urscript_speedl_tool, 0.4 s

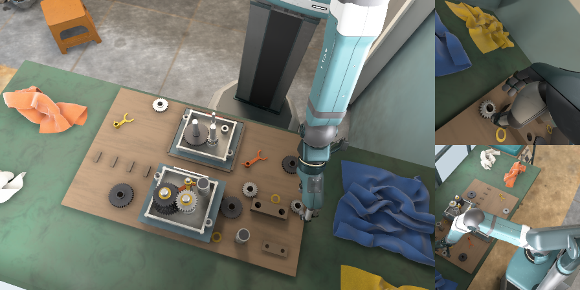R 259 766 171, 0 100 0, 2 0 -100, 47, tips 15 16 124, 24 78 125, 6 78 125. Base. Camera 858, 3 92 40, 100 -3 0

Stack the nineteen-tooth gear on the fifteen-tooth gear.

speedl(in_tool([0.000, 0.000, 0.005, 0.01, 0.01, -0.01]), a=5)
rq_move(129)
set_thumb([0.000, 0.000, 0.000])
set_index([0.000, 0.000, 0.000])
set_middle([0.000, 0.000, 0.000])
set_base([0.000, 0.000, 0.000])
